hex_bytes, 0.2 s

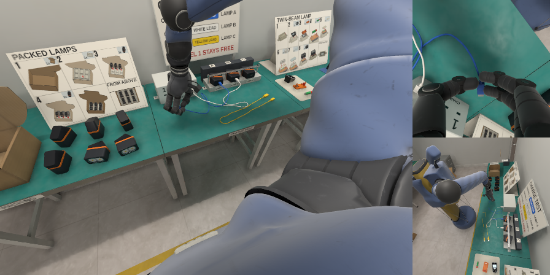R -110 449 534, -11 99 10, -50 3 -87, 4, tips 0 -16 159, 15 5 160, -15 15 161. Base. Camera 517, 0 77 64, 100 0 0

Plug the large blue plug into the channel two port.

78E76F86988280EB18FFF800800800800800800800800800800800800
